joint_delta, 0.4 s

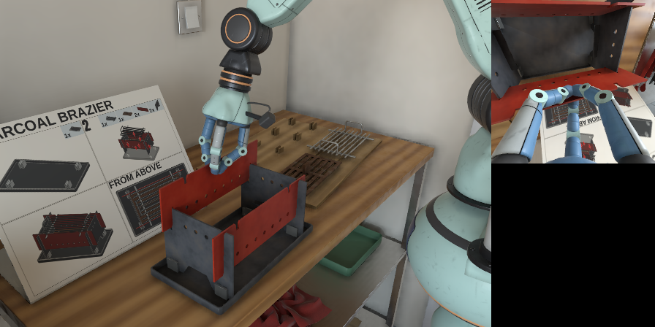R joints -29 22 111 22 35 -46, 408 300 171, 4 31 -95, 52 80 28, 0, tips 0 -7 145, 6 1 145, -8 5 146. Torso joints 321. Base. Camera -95 831 525, 57 -70 -43, -77 -63 1

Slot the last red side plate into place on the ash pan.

R501503500502496496526t500521486i472486476m528484476
